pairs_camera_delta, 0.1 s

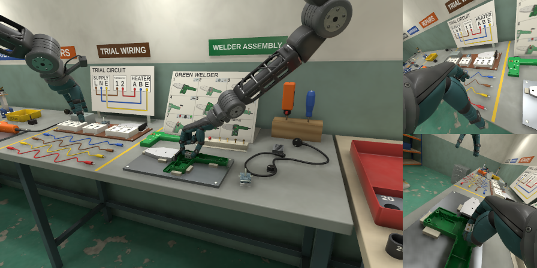R -43 65 840, -21 96 19, -91 -26 31, 9, tips 15 30 123, 15 64 125, 6 45 63, -10 43 56. L -383 -65 779, 18 89 42, 37 33 -87, 96, tips 15 12 123, 21 -106 124, 4 -106 125, -13 -107 122. Base. Camera 399, -4 -93 -36

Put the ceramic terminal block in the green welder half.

R: position x=+1 y=-1 z=+1 rotation rx=+0.1 ry=+0.0 rz=-0.1 grip=-9 thumb thumb_x=-1 thumb_y=+8 thumb_z=-2 index index_x=+2 index_y=-11 index_z=-3 middle middle_x=+0 middle_y=+0 middle_z=+0 ring ring_x=+0 ring_y=+0 ring_z=+0 | L: position x=+0 y=+0 z=+0 | base forward=+0 left=+0 turn_left=+0.0
